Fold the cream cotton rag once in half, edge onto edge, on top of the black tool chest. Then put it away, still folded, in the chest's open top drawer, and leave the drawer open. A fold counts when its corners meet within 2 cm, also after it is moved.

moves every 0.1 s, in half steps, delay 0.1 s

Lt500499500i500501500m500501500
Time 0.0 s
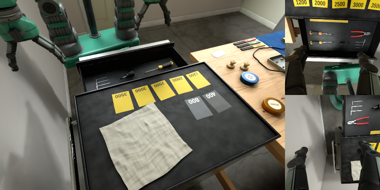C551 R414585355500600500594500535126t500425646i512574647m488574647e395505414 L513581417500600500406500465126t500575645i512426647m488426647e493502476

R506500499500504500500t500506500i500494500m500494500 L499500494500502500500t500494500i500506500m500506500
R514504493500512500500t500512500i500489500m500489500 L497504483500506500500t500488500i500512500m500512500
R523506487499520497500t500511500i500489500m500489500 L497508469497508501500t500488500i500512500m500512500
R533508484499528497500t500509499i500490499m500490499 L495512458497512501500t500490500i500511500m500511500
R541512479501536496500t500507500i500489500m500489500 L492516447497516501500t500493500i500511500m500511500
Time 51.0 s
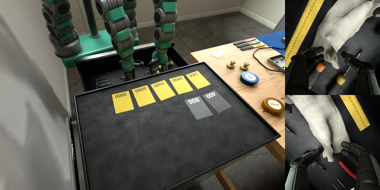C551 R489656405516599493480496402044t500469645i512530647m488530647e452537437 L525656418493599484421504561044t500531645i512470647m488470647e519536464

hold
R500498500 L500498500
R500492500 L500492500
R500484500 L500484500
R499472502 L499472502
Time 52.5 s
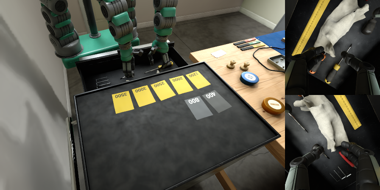C551 R488641408515599493479496402044t500469645i512530647m488530647e446528445 L523641421493599484421504561044t500531645i512470647m488470647e515526473

R497504501502514501500t500508500i500492500m500492500 L501504503503484499500t500495500i500505500m500505500
R494508501503520502500t500512500i500488500m500488500 L501506506504474501500t500495500m500505500
R493510503505524503500t500503500i500499500m500499500 L502506508506468502500t500495500i500505500m500505500
R493512503507530504500t500506499i500494499m500494499 L502508508506462502500t500495500i500505500m500505500
R493512503507536504500t500502500i500498500m500497500 L502508508508456503500t500495500i500505500m500505500
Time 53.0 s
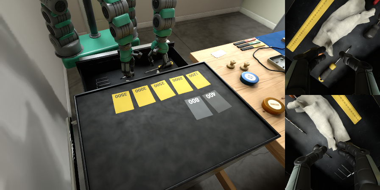C551 R486644409511599494458499409026t500478645i512521646m488521646e449530447 L524643423496599488407501536029t500523645i512477647m488477647e510526470

R491514503507536504500t500504499i500497499m500497499 L503508509508454503500t500495500i500505500m500505500
R491514503507536504500t500511496i500491497m500491497 L503508509508454503500t500495500i500505500m500505500
R491516503507538504500t500500501i500500501m500500501 L502510511508454503500t500495500i500505500m500505500
R489516505507538504500t500505499i500496499m500495499 L502510511508454503500t500495500i500505500m500505500
R489514505507536504500t500496503i500502502m500502502 L501508510508454503500t500495500i500505500m500505500
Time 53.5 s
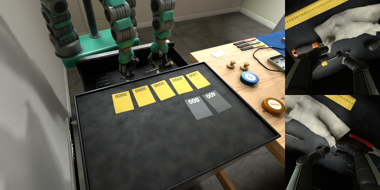C551 R483648410505600497429502429015t500484644i512516646m488516646e453534449 L524646426497600493400497493014t500516645i512484647m488484647e505527465

R491514503507534504500t500498501 L502508508509454501500t500495500i500505500m500505500
R492512502508532503500m500502501 L502508508508460503500t500495500i500505500m500505500
R492510502506526502500 L503506507506468502500t500495500i500505500m500505500
R493508503503520502500 L503504507504476501500t500495500i500505500m500505500e499504494
R496506502503514502500 L502504504503482499500t500495500i500505500m500505500
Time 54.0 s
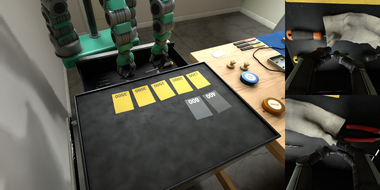C551 R481650411503600501414503449019t500481645i512518647m488517647e455537449 L525647428497600498407496463000t500509645i512491647m488491647e501529461

L499502502502490501500t500496500i500505500m500505500
R498502499500502500500 L500500500t500497499i500503499m500503499
Lt500490495i500508496m500508496
R500500500 Lt500483490i500514493m500514493
L500502500t500482490i500514493m500514493
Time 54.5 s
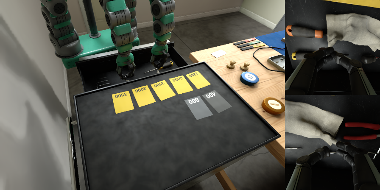C551 R481651410503600501413503451019t500481645i512518647m488517647e455537449 L525647428496600499408496460000t500503644i512496645m488496645e502529460

R497504501501500503500 L500508500503498499500t500490495i500508497m500508497
R496508499501500506500 L500514500507498500500t500497499i500502499m500503499
R494514498500500507500 L500522500510498499500t500501501i500499501m500499501
R494518498500500507500 L501528498510496499500t500501500
R496522499 L499534497507496500500
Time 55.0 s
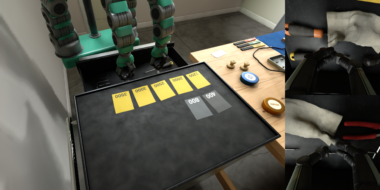C551 R480654410497600502413498451019t500481645i512518647m488517647e458540449 L525653428497600506410499457000t500504644i512495646m488496646e501533454

R497522498501500503500 L499538497504498501500
R498520499 L501534498t500496498i500503498m500503498
R500518500 L500528500502500501500t500487493i500510495m500510495
R499514502 L500520500t500480488i500516491m500516491
R499510502 L500514500i500515492
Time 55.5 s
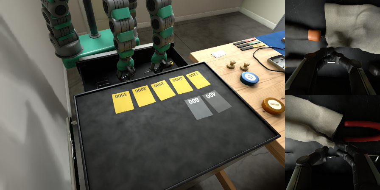C551 R479658410496600502413498451019t500481645i512518647m488517647e460543447 L525660428496600508410500457000t500502643i512497645m488497645e503539449

hold
Lt500483490i500514493m500514493
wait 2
R498500499t500505500i500494500m500495500 L501502498
L503504499
Rt500505500i500494500m500495500 L502504501
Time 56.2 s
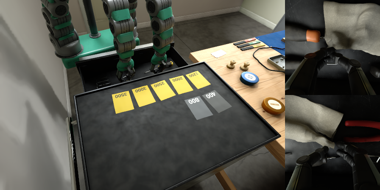C551 R479659410496600502413498451015t500483645i512516647m488515647e460543447 L525661428496600508410500457000t500500643i512498645m488498645e504540449

Rt500505500i500494500m500494500 L502506501
Rt500505500i500494500m500495500
Rt500505500i500494500m500494500 L502504501
Rt500505500i500494499m500494499
Rt500505500i500494499m500494499
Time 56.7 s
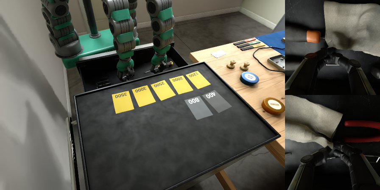C551 R479659410496600502413498451000t500491645i512507647m488508647e460543447 L525662428496600507410500457000t500501643i512499644m488498645e504540449

Rt500505500i500494500m500495500
Rt500505500m500496500
Rt500502499i500498499m500499500
Rt500512494i500490495m500492496
Rt500520489i500483491m500486493
Rt500525485i500479489m500481490
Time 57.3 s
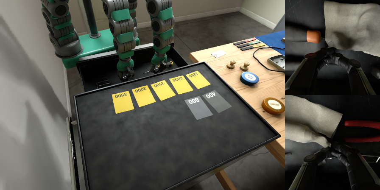C551 R479659410496600502413498451000t500495645i512504647m488502646e460543447 L525662428496600507410500457000t500501643i512499644m488498645e504540449

Rm500483491
hold
hold
R504498505
R508496510
R511498512
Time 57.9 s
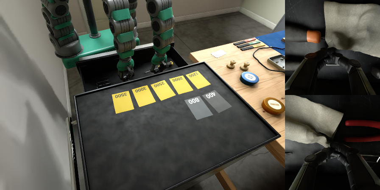C551 R480659411496600502413498451000t500497645i512502647m488500646e460543448 L525662428496600507410500457000t500501643i512499644m488498645e504540449

R513504513
R509510511
R506514506
R503516502
R502514501
